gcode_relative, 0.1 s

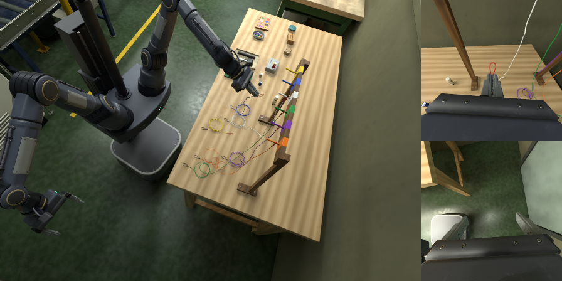R 305 -598 224, 34 3 -94, 10 -99 0, 110. L 631 243 306, 83 9 -56, 7 -100 -6, 1. Camera 729 -442 1080, -17 42 -89, 85 53 9

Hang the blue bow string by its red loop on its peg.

T2 G91 G1 X5.0 Y-3.9 Z24.1 A-0.1 B-3.8 C1.7 S0.0
